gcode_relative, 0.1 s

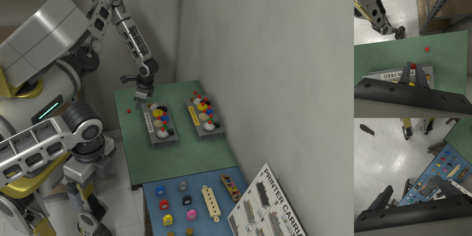R 379 -140 437, 0 0 -100, 0 100 0, 110. L 110 449 93, -21 -8 -97, -37 93 0, 14. Base. Camera 733 -484 1129, -30 64 -70, 88 47 5

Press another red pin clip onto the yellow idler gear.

T2 G91 G1 X18.0 Y9.3 Z1.4 A0.1 B0.0 C2.4 S0.0
